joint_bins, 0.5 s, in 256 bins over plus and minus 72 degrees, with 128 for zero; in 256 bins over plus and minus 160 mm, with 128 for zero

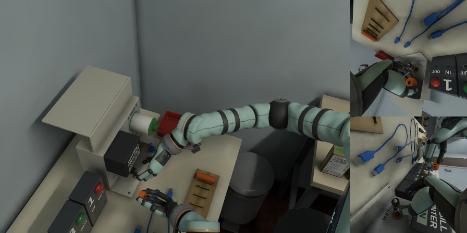R joints 58 32 -47 89 77 -52 -51, 589 7 102, 69 15 -71, -22 98 0, 37, tips 13 15 104, 18 64 105, 4 64 105. L joints 86 53 -100 129 23 -86 10, 514 102 155, 98 21 0, -16 74 65, 20, tips 12 -23 104, 18 -55 105, 3 -56 105. Torso joints 237. Base. Camera 245 416 968, 33 -56 -76, -84 -54 3

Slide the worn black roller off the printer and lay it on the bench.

128 127 128 128 128 128 128 117 128 128 128 128 128 128 128 128 128 130 132 128 132 131 128 126 15 128 131 129 128 127 128 128 127 129 128 128 128 128
